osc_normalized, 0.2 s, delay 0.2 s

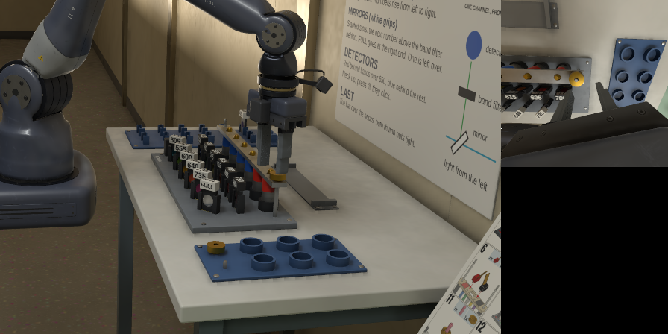R 451 -288 118, 1 -1 -100, 32 -95 1, 44. Base. Camera 37 -1519 505, 28 91 -29, 96 -27 6

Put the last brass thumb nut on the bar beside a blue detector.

[-0.219, -0.205, -0.002, -0.010, 0.001, 0.340, 0.20, 0.000, 0.000, 0.000]
